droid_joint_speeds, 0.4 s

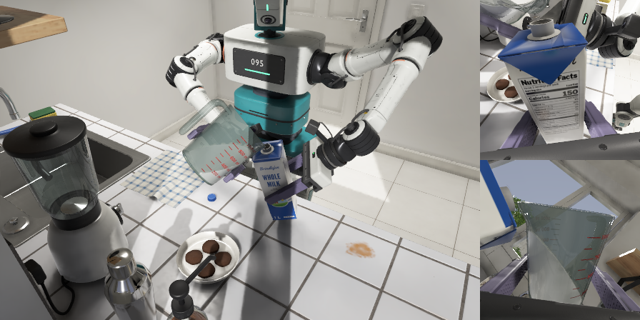R joints 95 -12 -120 69 -24 -73 -94, 646 192 284, 83 36 43, -1 -76 65, 108. L joints -34 132 7 94 5 50 -87, 506 267 129, 23 -69 -69, -89 -44 14, 66. Torso joints 376. Camera 1109 589 693, -67 -47 -57, -56 83 -2

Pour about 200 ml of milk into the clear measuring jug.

[0.00, 0.00, 0.00, 0.00, 0.00, 0.00, 0.00, 0.21, 0.00, 0.00, 0.00, 0.00, 0.00, 0.00, 0.00, 0.52, 0.000]
